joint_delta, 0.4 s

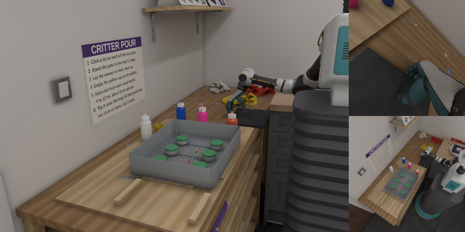R joints 18 32 81 33 -79 -6, 468 -448 29, -27 -1 -96, 96 2 -27, 61, tips 15 10 124, 21 85 126, 4 86 125, -13 85 121, -27 87 109. Torso joints 445. Base. Camera 90 1184 568, 41 -85 -32, -91 -42 -4

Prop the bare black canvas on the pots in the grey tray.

R439528571525498539496t500503500i500497500m500497500r500496500l500497500
